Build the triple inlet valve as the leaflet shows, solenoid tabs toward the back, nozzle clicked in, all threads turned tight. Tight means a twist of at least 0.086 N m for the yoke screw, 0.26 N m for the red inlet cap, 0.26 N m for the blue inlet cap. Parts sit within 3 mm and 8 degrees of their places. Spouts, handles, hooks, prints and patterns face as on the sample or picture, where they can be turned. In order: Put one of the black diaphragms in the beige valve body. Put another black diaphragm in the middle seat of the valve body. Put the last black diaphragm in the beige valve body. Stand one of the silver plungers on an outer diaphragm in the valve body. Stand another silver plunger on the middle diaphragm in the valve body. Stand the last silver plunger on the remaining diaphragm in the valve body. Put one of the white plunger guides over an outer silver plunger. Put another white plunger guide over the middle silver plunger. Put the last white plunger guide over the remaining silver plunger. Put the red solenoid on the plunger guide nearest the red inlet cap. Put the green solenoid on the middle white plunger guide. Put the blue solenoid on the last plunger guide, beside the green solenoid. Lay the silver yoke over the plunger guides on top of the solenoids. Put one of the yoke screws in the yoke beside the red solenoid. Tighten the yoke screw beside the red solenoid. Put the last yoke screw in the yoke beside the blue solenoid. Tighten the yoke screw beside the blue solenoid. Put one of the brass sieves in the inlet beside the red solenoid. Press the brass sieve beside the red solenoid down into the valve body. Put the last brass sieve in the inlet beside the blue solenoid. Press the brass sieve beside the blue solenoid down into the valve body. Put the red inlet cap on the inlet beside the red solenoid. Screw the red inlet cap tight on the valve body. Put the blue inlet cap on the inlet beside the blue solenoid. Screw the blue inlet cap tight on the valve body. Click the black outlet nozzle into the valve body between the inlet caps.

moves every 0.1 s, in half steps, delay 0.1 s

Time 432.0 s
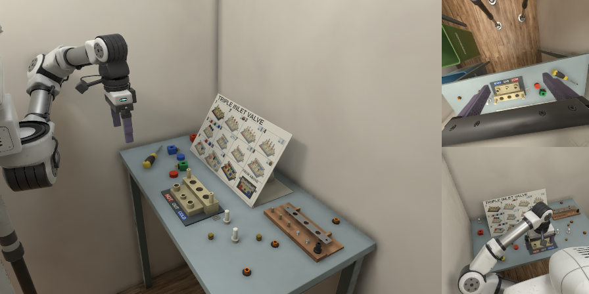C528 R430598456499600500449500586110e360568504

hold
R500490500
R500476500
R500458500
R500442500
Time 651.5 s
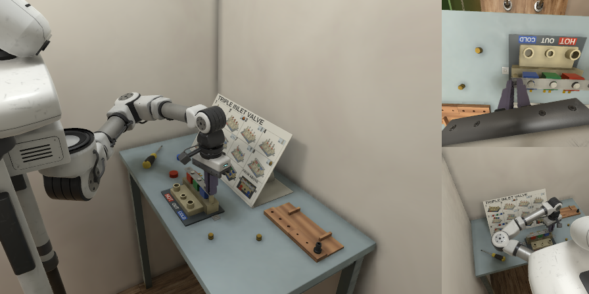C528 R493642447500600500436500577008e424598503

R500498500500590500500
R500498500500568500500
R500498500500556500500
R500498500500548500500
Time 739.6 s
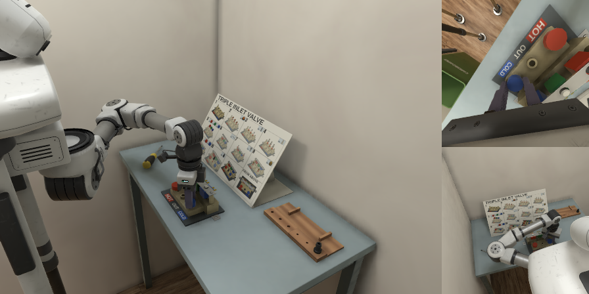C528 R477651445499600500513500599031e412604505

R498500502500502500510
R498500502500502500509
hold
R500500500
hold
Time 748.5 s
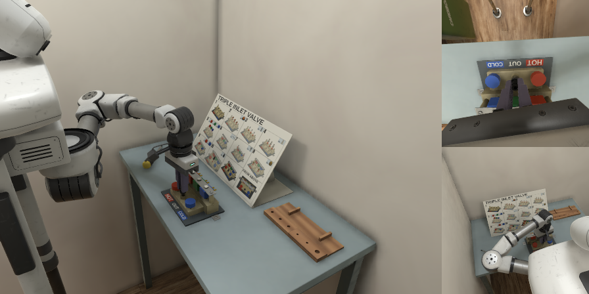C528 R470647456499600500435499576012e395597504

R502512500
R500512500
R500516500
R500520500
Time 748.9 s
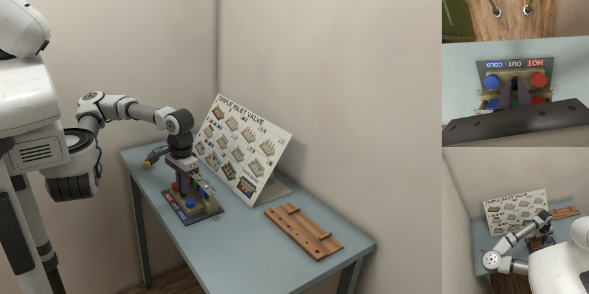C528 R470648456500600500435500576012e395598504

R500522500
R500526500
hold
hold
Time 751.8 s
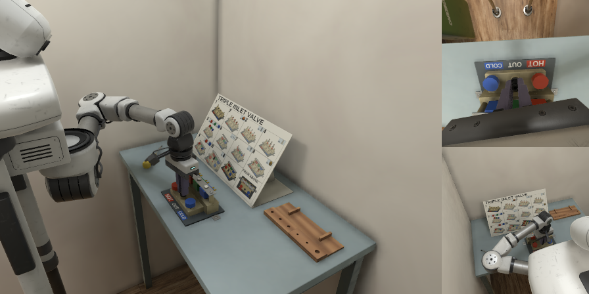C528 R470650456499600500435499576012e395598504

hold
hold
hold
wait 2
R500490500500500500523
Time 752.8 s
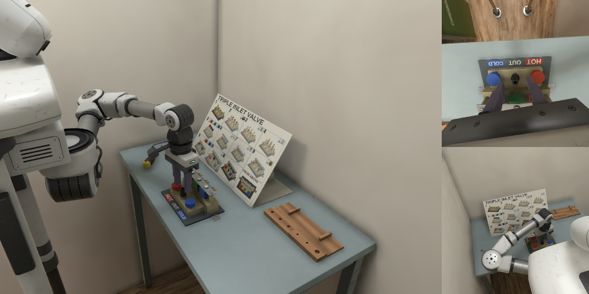C528 R470643456499600500435499576045e395596503

R500414500
R500416500
R500426500
R500440500
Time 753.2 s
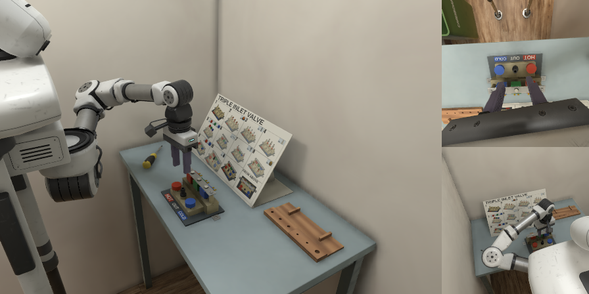C528 R470624456499600500435499576045e396586501

R500454500
R500472500
R500486500
hold
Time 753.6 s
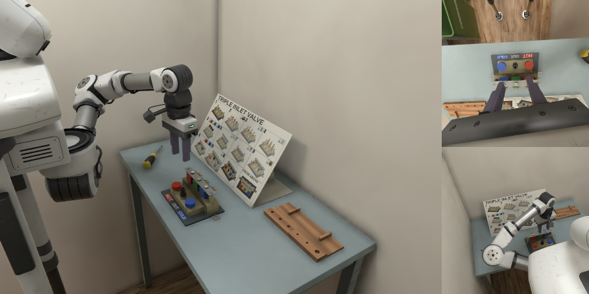C528 R470617456499600500435499576045e396583501

hold
hold
hold
hold
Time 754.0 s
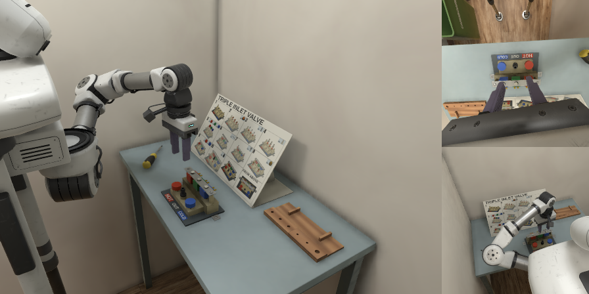C528 R470616456499600500435499576045e397583501

hold
hold
hold
hold
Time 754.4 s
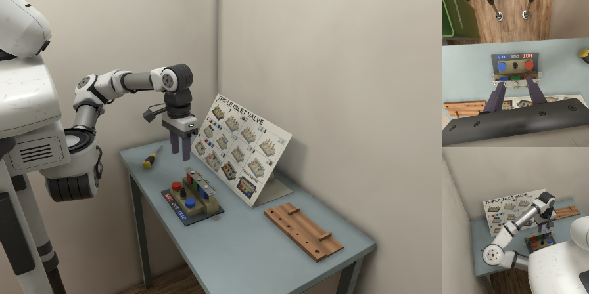C528 R470617456499600500435499576045e397583501

done
